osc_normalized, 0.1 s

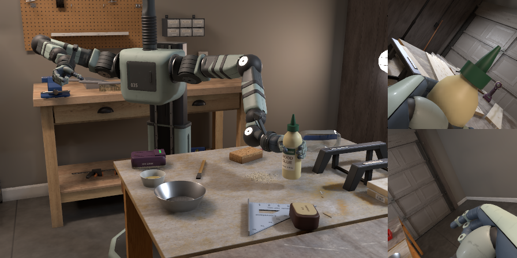R 497 -56 281, 25 93 -26, 97 -26 0, 41, tips 12 2 105, 12 75 106, 5 37 62, -9 34 56. L 493 735 125, 92 40 -1, 40 -92 -1, 26, tips 13 -11 105, 20 -52 103, 6 -47 104, -10 -52 102. Camera 1644 952 495, -88 -41 -26, -42 91 0

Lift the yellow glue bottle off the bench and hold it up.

[0.000, 0.000, 0.000, 0.000, 0.000, 0.000, -0.01, 0.000, 0.000, 0.000, 0.000, 0.000, 0.000, 0.000, 0.000, 0.000, 0.000, 0.000, 0.000, 0.030, -0.105, 0.049, 0.012, 0.007, -0.123, 0.72, 0.000, 0.000, 0.000, 0.001, -0.008, 0.011, 0.000, 0.000, 0.000, 0.000, 0.000, 0.000]
